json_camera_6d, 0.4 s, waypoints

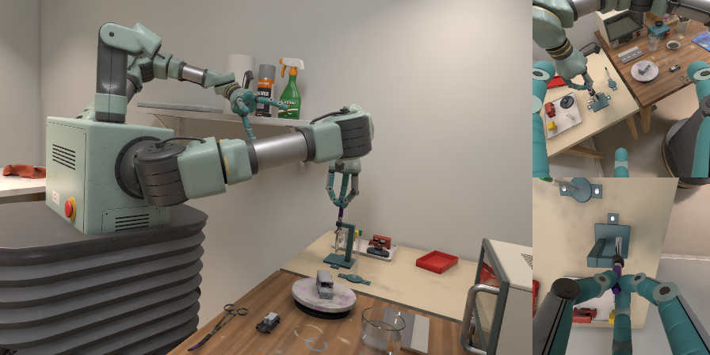R 217 73 1006, -10 98 14, -60 -17 78, 2, tips 0 -13 147, 4 3 145, -7 6 146. L -12 -170 1028, 54 63 -56, -55 -23 -80, 142, tips 0 82 147, 71 -41 147, -71 -41 147. Base. Camera 370, 9 -99 -14
{"right": {"position": [0.217, 0.073, 1.006], "rotation": [-0.795, 0.007, -0.606, -0.598, -0.175, 0.783], "gripper": 0.002, "thumb": [0.000, -0.013, 0.147], "index": [0.004, 0.003, 0.145], "middle": [-0.007, 0.006, 0.146]}, "left": {"position": [-0.012, -0.170, 1.028], "rotation": [0.631, -0.743, -0.223, -0.554, -0.231, -0.800], "gripper": 0.142, "thumb": [0.000, 0.082, 0.147], "index": [0.071, -0.041, 0.147], "middle": [-0.071, -0.041, 0.147]}, "base": [0.000, 0.000, 0.000]}

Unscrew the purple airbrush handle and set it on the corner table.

{"right": {"position": [0.218, 0.072, 1.003], "rotation": [-0.362, 0.104, -0.926, -0.927, -0.143, 0.346], "gripper": 0.019, "thumb": [0.000, 0.012, 0.131], "index": [-0.014, -0.013, 0.128], "middle": [0.013, -0.015, 0.127]}, "left": {"position": [-0.012, -0.170, 1.029], "rotation": [0.631, -0.743, -0.222, -0.554, -0.232, -0.800], "gripper": 0.142, "thumb": [0.000, 0.082, 0.147], "index": [0.071, -0.041, 0.147], "middle": [-0.071, -0.041, 0.147]}, "base": [0.000, 0.000, 0.000]}
